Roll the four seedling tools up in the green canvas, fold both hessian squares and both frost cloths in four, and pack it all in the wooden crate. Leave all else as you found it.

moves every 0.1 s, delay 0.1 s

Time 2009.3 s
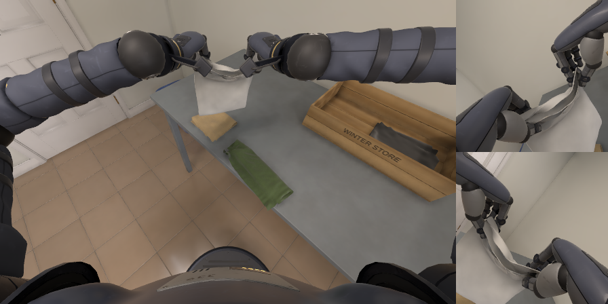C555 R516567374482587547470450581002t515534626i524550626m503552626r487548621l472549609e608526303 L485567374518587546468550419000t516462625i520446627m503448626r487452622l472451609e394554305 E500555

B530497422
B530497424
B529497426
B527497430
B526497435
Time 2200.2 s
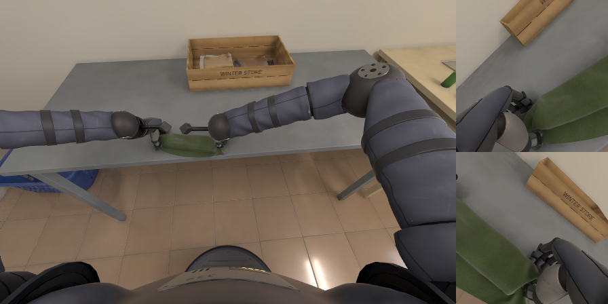C555 R493632360500600500499500600028t516531622i521572625m504577624r488578622l472580609e566549323 L437632361500600500499500400029t516469622i521427625m504422625r487421622l472420609e380546292 E500555

Rt499488502i500504500m500502500r500501500l500502500 Lt499503501i500503500m500505500r500509500l500509500
Rt499482503i500507501m500503501r500504500l500504500 Lt499504501m500503500r500507500l500507500
Ri500507501 Lt499504501m500502500
Ri500504500 Lt500504501i500499500r500503500l500502500
Rt500497500 Lt500504501
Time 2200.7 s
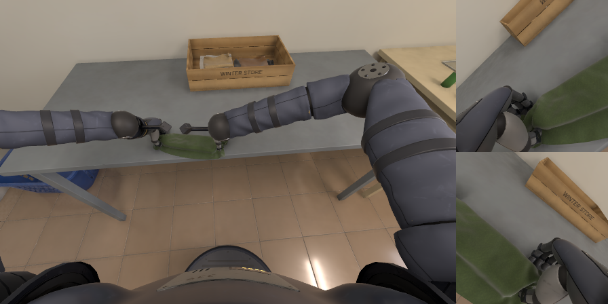C555 R493632360500600500499500600048t515515625i521579626m504579625r488580622l472582609e566549323 L437632361500600500499500400026t515471623i521431624m504429625r487433622l472431609e380546292 E500555

R500500500 Li500499501l500501500
Rt500502500r500497500l500497500 Lt500502501
Rt500508499i500497500m500499500r500494500l500494500 Lt500504501i500498501m500498501r500497500l500498500
Rt500502500i500498500m500498500r500498500l500498500 Lt500507501i500495500m500495501r500492500l500493500
Rt500508499i500495500m500497500r500496500l500496500 Lt500509500i500494500m500494500r500489500l500490500
Rt500497500i500499500m500499500r500502500l500502500 Li500495500l501492500
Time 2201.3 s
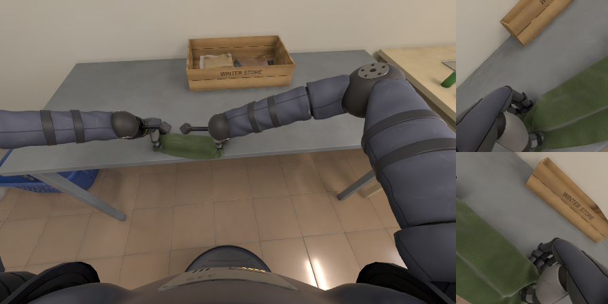C555 R493632360500600500499500600042t515520624i521577625m504577625r488576622l472577609e566549324 L437632361500600500499500400040t515480624i521425625m504425625r487426622l472425609e380546292 E500555

Lm500498500
Ri500502500 Ll500498500
Ri500501500
Rt500501500r500497500l500497500 Lt500499500i500501500r500503500l500502500
Rt500508500i500496500m500498500r500494500l500494500 Lt500491499i500505499m500502499r500506500l500506500
Rt500502500i500498500r500499500l500499500 Lt501482497i500509498m500504499
